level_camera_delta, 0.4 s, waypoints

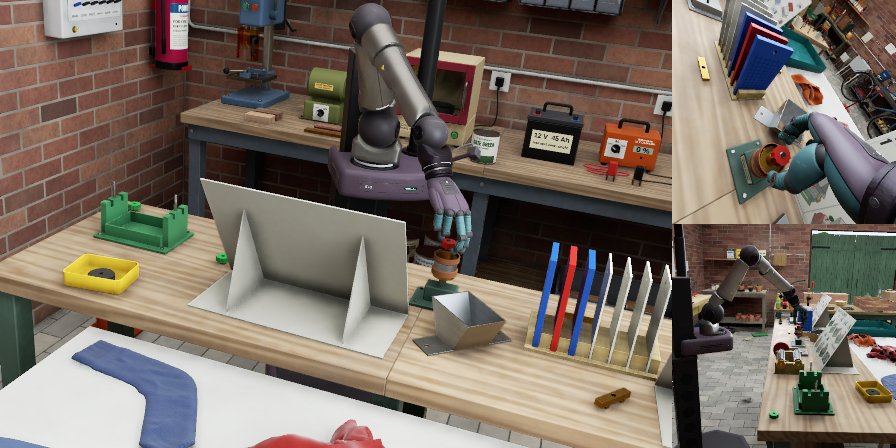R 297 584 1431, 0 100 0, 39 0 -92, 51, tips 15 14 124, 24 80 125, 7 80 125, -10 40 66, -21 39 59. Base. Camera 733, 3 37 93, 100 -9 0

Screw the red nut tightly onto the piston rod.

R514499482500500500499t501500500i500500500m500500500r500500500l500500500 B500500500
